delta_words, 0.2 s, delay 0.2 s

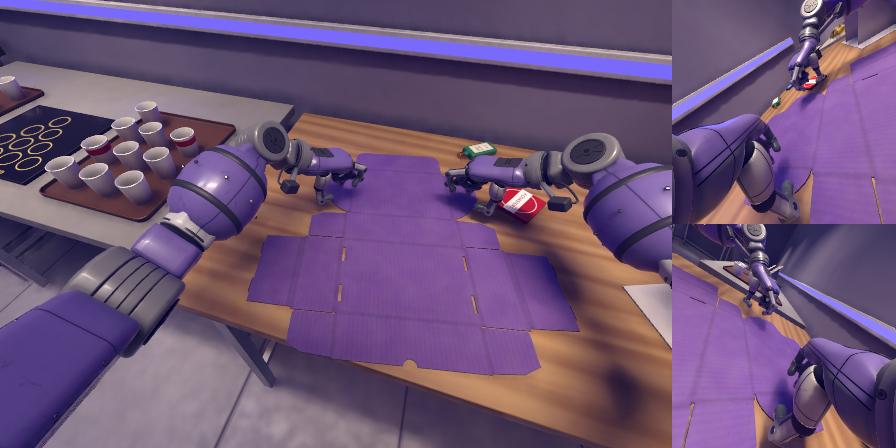R 271 439 445, -18 97 16, -75 -24 62, 30, tips 16 16 107, 16 78 108, 6 44 74, -10 40 66. L 17 440 468, 22 97 11, -85 24 -46, 30, tips 16 -16 107, 16 -78 108, 6 -44 74, -10 -40 66. Base. Head 0 49. Camera 474, 0 76 65, 100 0 0

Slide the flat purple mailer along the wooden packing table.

R right 1 down 30 away 1 close 1t500500500i500500500m500500500r500500501 L right 1 down 29 away 2 open 1t500500500i500500500m500500500r500500499 E500500
